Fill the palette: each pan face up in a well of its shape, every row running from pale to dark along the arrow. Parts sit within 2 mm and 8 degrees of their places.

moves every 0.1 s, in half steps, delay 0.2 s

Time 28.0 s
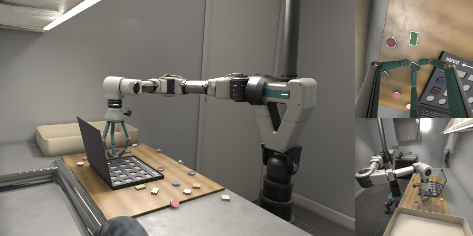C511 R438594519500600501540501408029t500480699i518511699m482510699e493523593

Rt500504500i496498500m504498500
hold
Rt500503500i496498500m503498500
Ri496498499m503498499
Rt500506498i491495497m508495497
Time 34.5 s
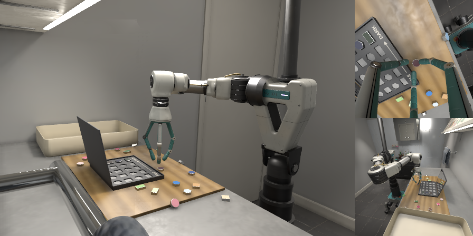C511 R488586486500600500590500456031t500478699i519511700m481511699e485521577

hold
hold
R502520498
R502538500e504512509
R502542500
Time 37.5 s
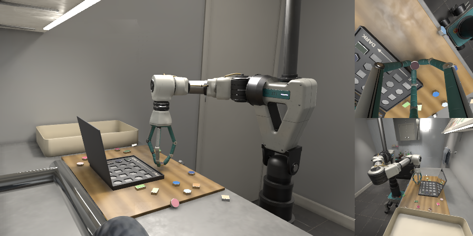C511 R487589487501600500575499434021t500485699i517510700m486508700e486522578

R469490503502548500500
R465492502502548500500
R461494500502548500500e500494502
R459494499500548500500
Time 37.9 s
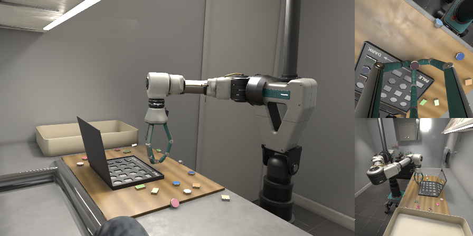C511 R482588487501600500555500416021t500485699i517510700m486508700e486522579

R457496499500548500500i491494497m510496497
R453496498500548500500
R453498498500548502500
R451498497500548502500
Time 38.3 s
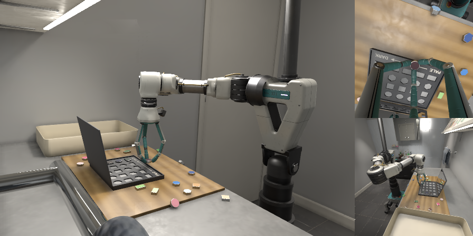C511 R474587487501600500530500405021t500485699i517509700m486509700e486521578

R451498497500550502500
R451498499500550500500
R451500499500548500500
R451500501500548500500
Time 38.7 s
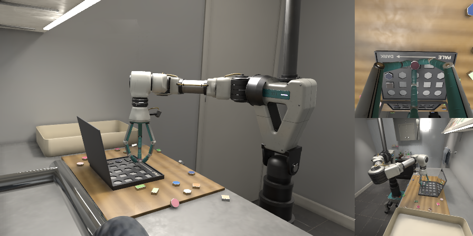C511 R466587487501600500503500400021t500485699i517509700m486509700e485521577

R449500501502548502500
R449498501502548502500e496496489
R449498501502548502500i490495497m509494497e496494489
R446496502500548500500
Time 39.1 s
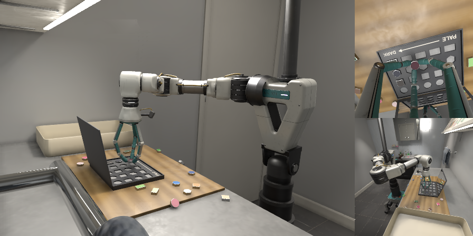C511 R457588487501600500476500403021t500485699i517509700m486509700e484522575

R444496502500550500500
R440496501500550500500
R438494501500548502500
R436492500500548502500
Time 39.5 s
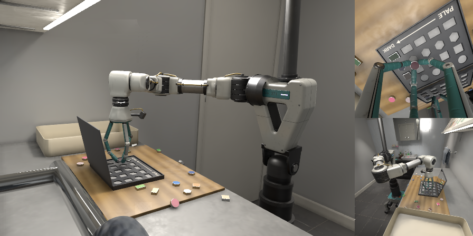C511 R448588487501600500450501413021t500485699i517510700m486508700e484521572

R434492500500548502500
R437494498500546502500
R445504498500538502500
R457512499500526500500
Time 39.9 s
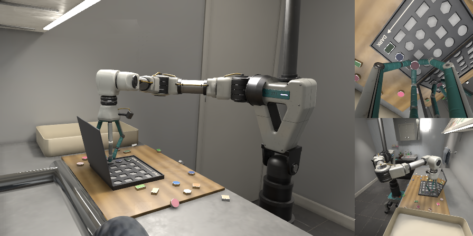C511 R437587487501600500429500430021t500485699i517510700m486508700e482521567

R473512500
hold
R498500500502502502500
hold
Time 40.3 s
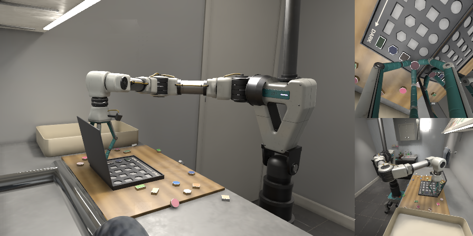C511 R431589487501600500422501438021t500485699i517510700m486508700e482522564

hold
hold
R502504498
R503512497
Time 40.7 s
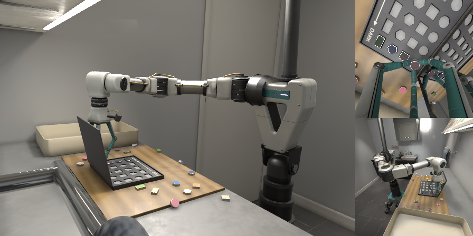C511 R431589487500600500421500438021t500485699i517510700m486508700e482522564

R503516497
R502512498t500505499i493495498m507497498
Rt500502499i498498499m502499499
Rt500499500i501500500m499500500
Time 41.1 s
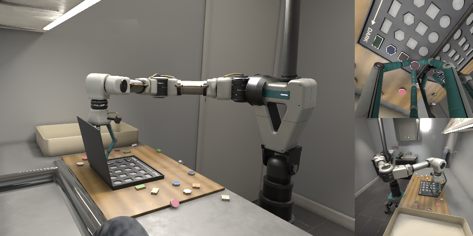C511 R431591487500600500421501438022t500485699i517510700m486508700e482523564

Rt500499500i501501500m499500500
Rt500498500i501501500m498501500
Rt500498500i502502500m498501500
Rt500497500i503502500m496502500
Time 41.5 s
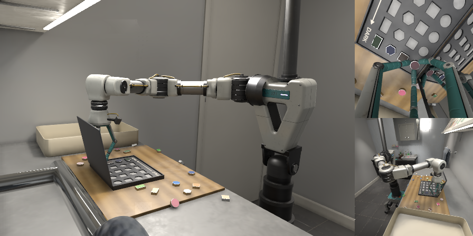C511 R431592487500600500421500438025t500483700i519510700m484509700e482523564

Ri504503500
Rm497502500
Rt500499500
Ri502501500m498501500
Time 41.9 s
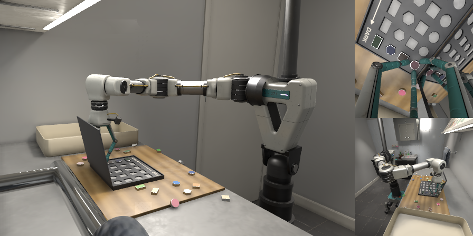C511 R431592487500600500421500438032t500481699i522513699m481511699e482523564

hold
R502494498t500498500i501500500
R502488498
R502484498i499499500m501500500
R504484499i497498500
Rt500499500i496498500
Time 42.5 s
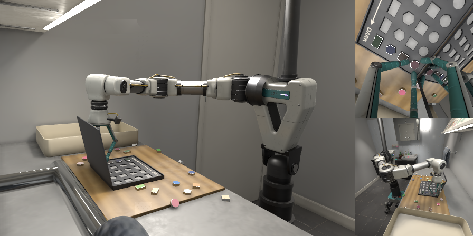C511 R431591487500600500421500438035t500479699i523513699m480512699e482523564

hold
R502496500
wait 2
R496494518e502492511
R493492531498500500500
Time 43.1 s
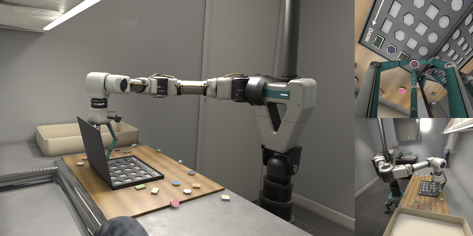C511 R431590487500600500421500438032t500478699i519511699m481511699e482522564

R493498531
R498506520
R501510506
hold
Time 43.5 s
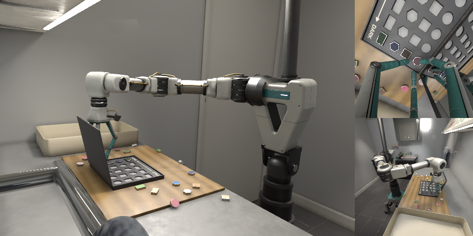C511 R430590491501600499421500438032t500478699i519511699m481511699e482521567

R502494500
R504486499
R508484481
R514488464
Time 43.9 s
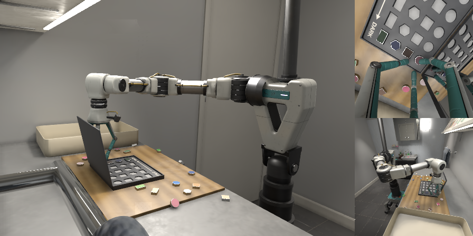C511 R429591491501600499421500438032t500478699i519511699m481511699e482522567

R514492464
hold
hold
hold
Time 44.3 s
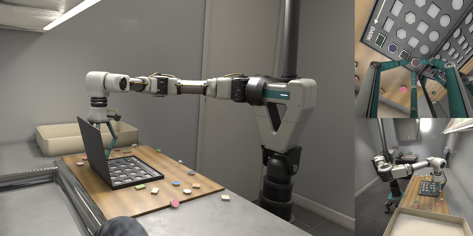C511 R431589487501600500421500438032t500478699i519511699m481511699e482521564

R502498498
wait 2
R501486506
R494478517
R485476538
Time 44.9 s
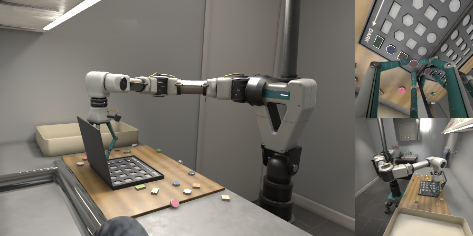C511 R431589486501600499421500438032t500478699i519511699m481511699e481521564

R474484560
R460486579
R449488589502500500500e511494533
R442490585e507492522
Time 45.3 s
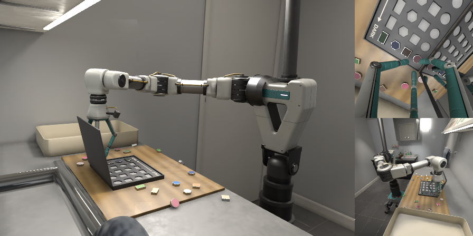C511 R428586492501600499421500438032t500478699i519511699m481511699e483521568

R441494571
R441496542502500502500
R445496516
R459504499
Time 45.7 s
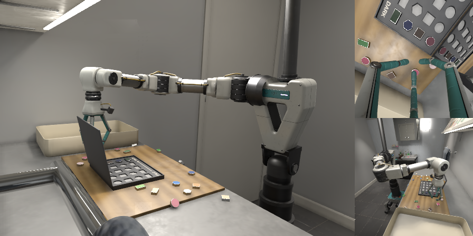C511 R418585505501600500421500438032t500478699i519511699m481511699e483519570

R473512492
R487514493
hold
hold
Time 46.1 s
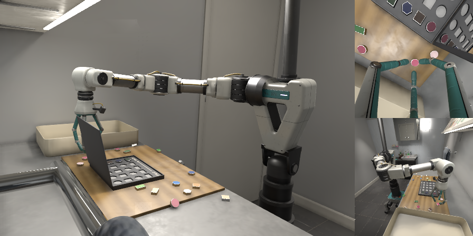C511 R411587506500600500421500438032t500478699i519511699m481511699e482520565

hold
hold
R504516501
R504534501
R504540501
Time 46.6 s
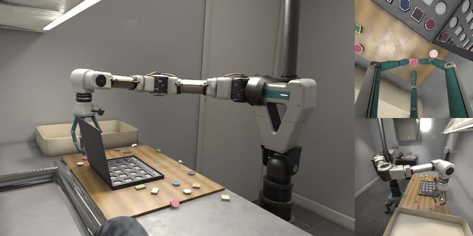C511 R410588506500600500421500438032t500478699i519511699m481511699e482520565

R504532501
hold
R504506499
R502500498
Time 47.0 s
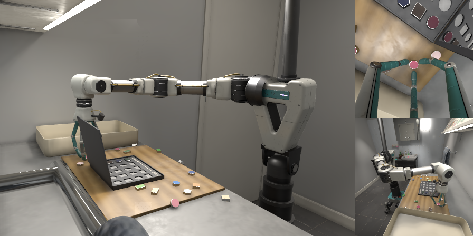C511 R410594506500600500421500438032t500478699i519511699m481511699e482523565

Rt500502500i498499500m502499500
Rt500504500i496498500m504498500
Rt500504500m504498500
Rt500504500i496498500m504498500
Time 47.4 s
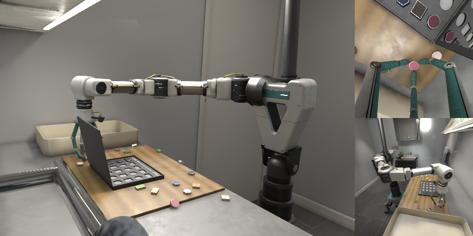C511 R410594506500600500421500438031t500478699i519511699m481511699e482523565

Rt500504500i496498500m504497500
Rt500499500i495498500
Rt500501499i498499499m502499499
Rt500506498i492496497m506496497
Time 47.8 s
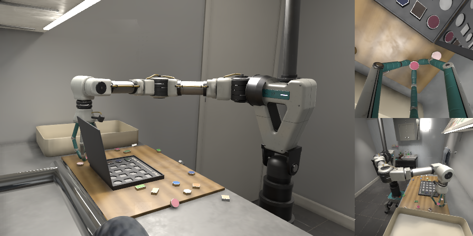C511 R410594505500600500421500438024t500483700i517510700m485509700e482523565

Rt500509498i491495497m508496497
Rt500507498i491495497m508495497
R504498501
hold
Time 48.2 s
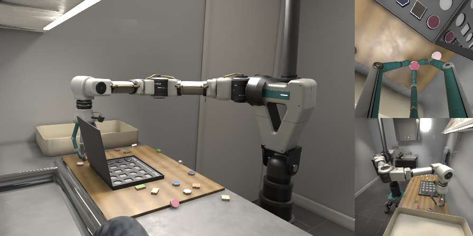C511 R410594506500600500421500438022t500484699i517509699m486509699e482523565

hold
R512486509
R524474513
R543468510
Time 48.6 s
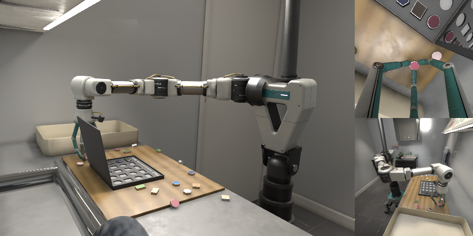C511 R411594506500600500421500438022t500484699i516510699m486509699e482523566

R562470497500502500500
R575472466e509490525
R582472434e500488500
R587474403500502500500e493490476
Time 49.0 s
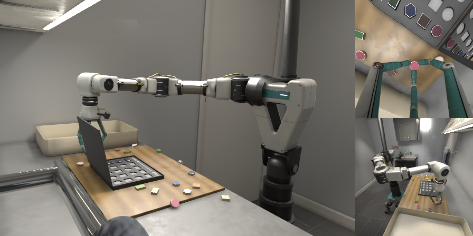C511 R419590506500600500421500439022t500484699i516509699m486509699e484522572

R589482385e487496456
R587490378498504498500e485500446
R581494377
R569494384
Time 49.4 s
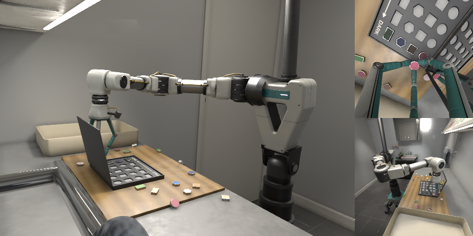C511 R432587489499600500420500440022t500484699i516509699m486509699e482520567

R556494396
R541502419
R527510444
R515512469
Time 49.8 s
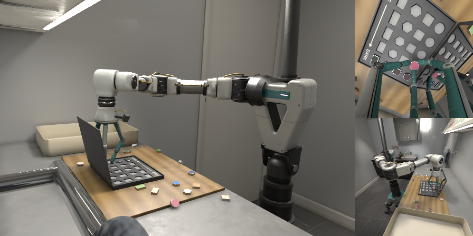C511 R442587472500600500420500441022t500484699i516509699m486509699e480521556

Ri492494497m509496497
hold
hold
hold
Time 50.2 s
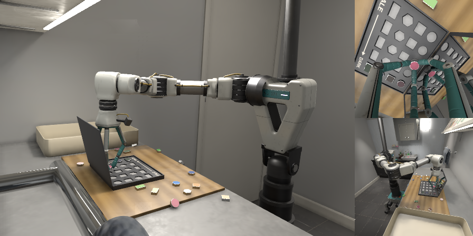C511 R444589468500600500420500441022t500484699i517509699m486509699e480522553

R502506498
R502514498
R502518498
R502514500t500504499i493496498m506496498
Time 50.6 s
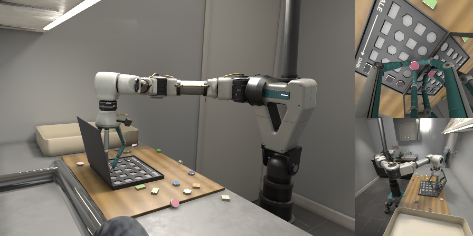C511 R443590468500600500420500441022t500484699i517509699m486509699e480522553

Rt500501500i498499500m502499500
Rt500499500i501500500m499500500
Rt500499500i501501500m499501500
Rt500498500i502501500m498501500
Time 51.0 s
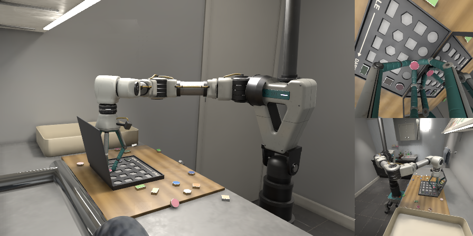C511 R443592468500600500420500440024t500483699i518509700m485510699e480523553

Rt500498500m498501500
Ri502501500m498501500
R502498498m498501500
Rm499501500
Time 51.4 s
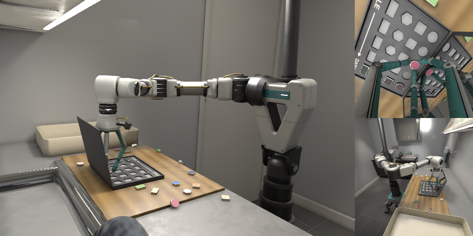C511 R443592468500600500420500440027t500481699i519510699m484510699e480523553

Ri501501500m499501500
R502494498
R504488499
R504482501t500499500
Rt500498500i499500500m499500500
hold
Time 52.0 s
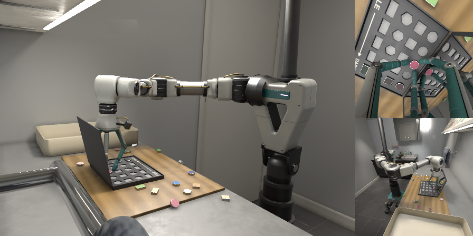C511 R443591468500600500420500440030t500480699i520511699m482512699e480523553

R502494498
hold
hold
hold
R513488497500502500500t500499500
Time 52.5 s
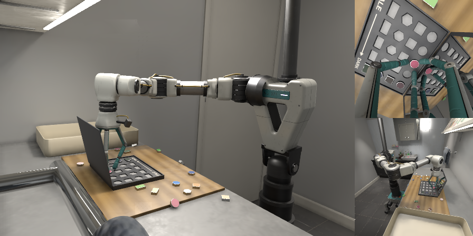C511 R443590468500600500420500440031t500479699i519511699m482512699e480523553

R526480493
R550482487502504502500e501490504
R574488482502504500500e501492504
R600496475502506500500
R617496471500508500500
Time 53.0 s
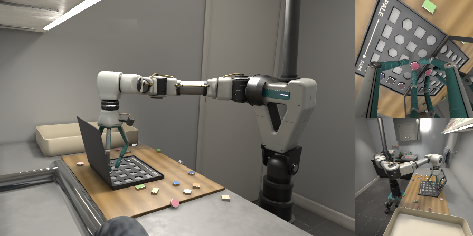C511 R448588467500600500419500442032t500478699i519511699m482512699e480521554

R628494469500508500500
R632490468500510500500
R634492466500510498500
R634494466500510498500e497498475
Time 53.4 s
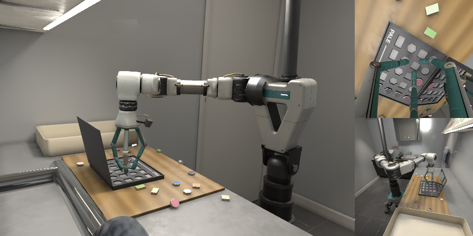C511 R466587463499600500416499445032t500478699i519511699m482512699e480521553

R630494467500508498500e497496467
R625492470500508498500e498494463
R612490474
R595490476500504500500
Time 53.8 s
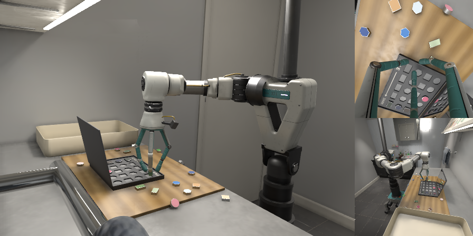C511 R487587458499600500414499450032t500478699i519511699m482512699e480521548

R571500483500504500500
R550510488
R528512494
R515506497
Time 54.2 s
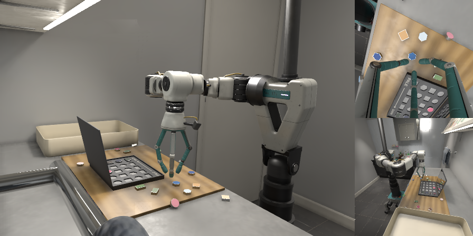C511 R502586454499600500412499452032t500478699i519511699m482512699e480521542

hold
hold
hold
R502520498500496500500
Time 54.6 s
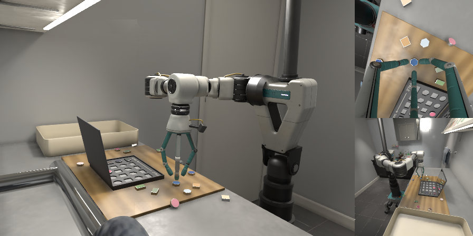C511 R504587454499600500412500452032t500478699i519511699m482512699e480521542

R500538498498494498500
R500544498
R500534498
R502518498
hold
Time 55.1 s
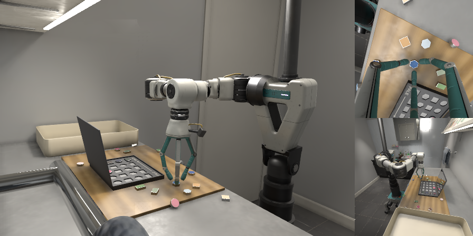C511 R504593454501600500413501450032t500478699i519511699m482512699e480525542

hold
Rt500502500i498499500m501499500
Rt500504500i496498500m503498500
Rt500504500
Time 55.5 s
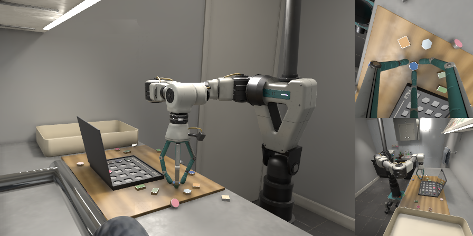C511 R504594453501600500413500450031t500478699i519511699m482511699e480526542

Rt500504500i496498500m503498500
Rt500504500i496498500m503498500
Rt500504500m503498500
Rt500500501i495497500m503498500
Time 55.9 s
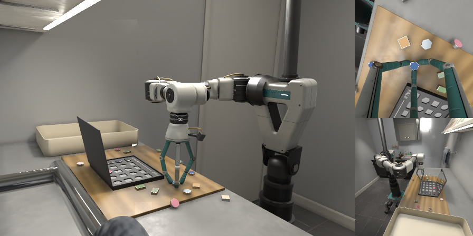C511 R504594453501600499413500450024t500483699i517510700m484510699e480526542

Rt500501500i498499499m501499500
Rt500505498i492496497m506496498
Rt500508497i490494496m508495497
Ri492495497
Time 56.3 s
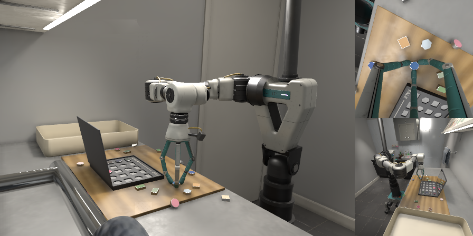C511 R504594453501600499413500450022t500484700i516509699m485509699e480526542

Rt500506498
hold
Ri492494497
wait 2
R495486505500496500500
R483472511500494500500
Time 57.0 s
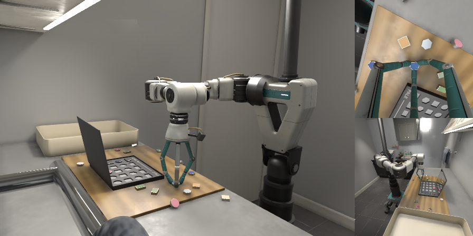C511 R504594453501600500413500450020t500486699i515509699m485509699e480525542

R458462523500488500500
R436460537500482500500
R413468550500474500500
R399474559500470500500e506484575
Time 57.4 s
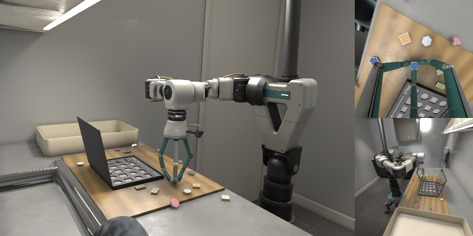C511 R500591456501600500416500446020t500485699i515509699m485509699e480523547

R391484566500466502500e508488574
R389492567502462502500e509492570
R391498568502464502500
R395496565502466502500
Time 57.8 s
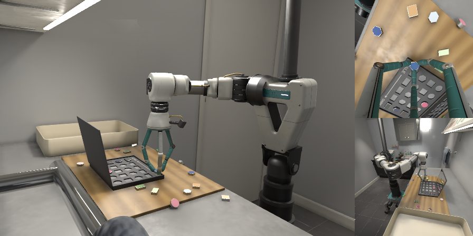C511 R483587465501600499426500433020t500485699i515509699m485509699e481521558

R407494557500472502500
R421494550500478502500
R443504536
R462512524502492500500
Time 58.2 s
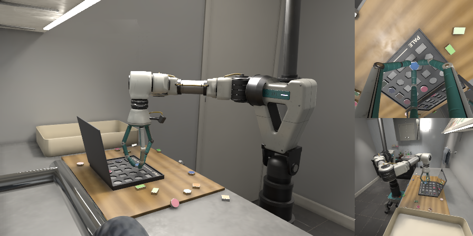C511 R466587475501600500439500420020t500485699i515509699m485509699e482521566

R480514514
hold
hold
R502498498500500502500
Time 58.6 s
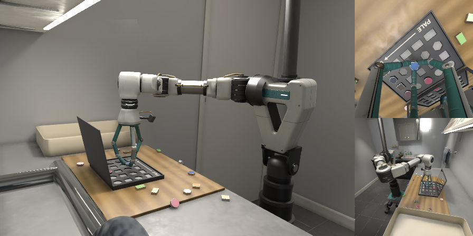C511 R459589479501600500443501418020t500485699i515509699m485509699e482522568

R502496498
hold
R502500498
R502508498500498500500
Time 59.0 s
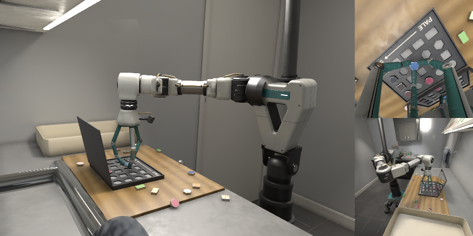C511 R459589479500600500443500418020t500485699i515509699m485509699e483522568

R502514498
R502516498
R502510498t500503499i496497499m504497499
Rt500500499i500500501m500500501
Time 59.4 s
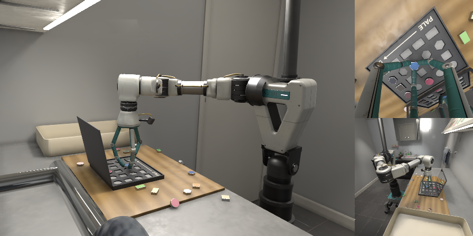C511 R459591479500600500444500417020t500485699i515509699m485509699e482523568

Rt500499500i501501500m499501500
Rt500498500i501501499m499501499
Rt500498500i502501499m498501499
Rt500497500i502501500m498501500
